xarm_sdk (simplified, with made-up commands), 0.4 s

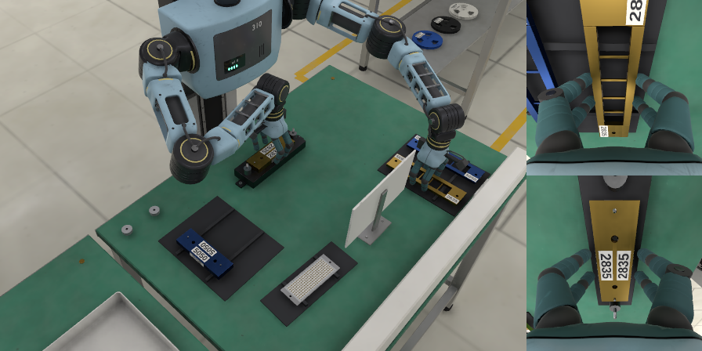R 260 -26 49, -1 0 -100, -99 -11 1, 60, tips 19 -38 131, 19 39 131, -19 39 131, -19 -38 131. L 608 245 23, 0 0 -100, 10 -99 0, 52, tips 19 34 130, 19 -35 131, -19 -35 131, -19 34 131. Base. Camera 1042 -748 1108, -50 45 -74, 66 75 0
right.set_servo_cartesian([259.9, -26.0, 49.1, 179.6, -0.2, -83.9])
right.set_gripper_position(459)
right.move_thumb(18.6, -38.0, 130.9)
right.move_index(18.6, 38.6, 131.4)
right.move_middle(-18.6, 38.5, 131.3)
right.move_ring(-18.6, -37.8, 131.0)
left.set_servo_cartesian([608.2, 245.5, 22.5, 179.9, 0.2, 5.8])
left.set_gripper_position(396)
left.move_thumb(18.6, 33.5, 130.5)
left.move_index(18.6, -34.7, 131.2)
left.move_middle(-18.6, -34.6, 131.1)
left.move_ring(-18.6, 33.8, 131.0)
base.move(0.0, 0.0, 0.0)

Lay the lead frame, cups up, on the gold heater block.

right.set_servo_cartesian([310.7, -52.7, 94.6, 179.6, -0.2, -85.0])
right.move_thumb(18.6, -38.9, 130.8)
right.move_index(18.6, 38.5, 131.3)
right.move_middle(-18.6, 38.4, 131.3)
left.set_servo_cartesian([608.3, 245.4, 23.1, 180.0, 0.1, 5.8])
left.set_gripper_position(285)
left.move_thumb(18.6, 19.1, 127.7)
left.move_index(18.6, -10.0, 125.3)
left.move_middle(-18.6, -9.8, 125.2)
left.move_ring(-18.6, 10.4, 125.3)
